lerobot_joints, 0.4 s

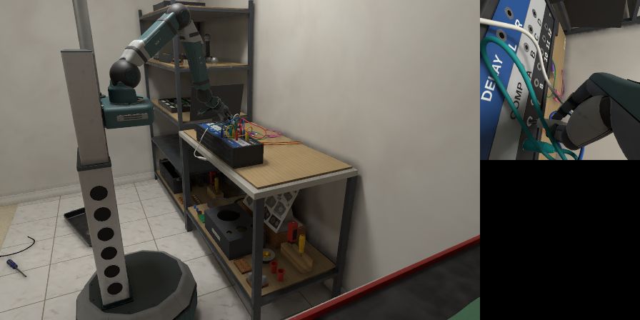R joints -18 43 124 -40 -49, 580 151 936, 52 -31 -80, 58 81 6, 0, tips 14 36 124, 16 57 125, 6 45 63. Torso joints 736. Base. Camera -73 -1338 1339, 40 85 -35, 91 -42 0
{"j1.pos": -17.8, "j2.pos": 43.2, "j3.pos": 123.8, "j4.pos": -39.8, "j5.pos": -48.6, "grip.pos": 0, "thumb_x.pos": 14.5, "thumb_y.pos": 36.3, "thumb_z.pos": 123.7, "index_x.pos": 16.0, "index_y.pos": 57.5, "index_z.pos": 125.0, "middle_x.pos": 6.5, "middle_y.pos": 44.8, "middle_z.pos": 62.8, "t1.pos": 736.0, "forward.pos": 0.0, "left.pos": 0.0, "turn_left.pos": 0.0}

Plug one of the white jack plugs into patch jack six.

{"j1.pos": -17.4, "j2.pos": 45.9, "j3.pos": 122.4, "j4.pos": -40.9, "j5.pos": -48.9, "grip.pos": 0, "thumb_x.pos": 21.2, "thumb_y.pos": 78.5, "thumb_z.pos": 98.9, "index_x.pos": 25.4, "index_y.pos": 16.1, "index_z.pos": 97.9, "middle_x.pos": 6.4, "middle_y.pos": 44.8, "middle_z.pos": 62.4, "t1.pos": 735.5, "forward.pos": 0.0, "left.pos": 0.0, "turn_left.pos": 0.0}
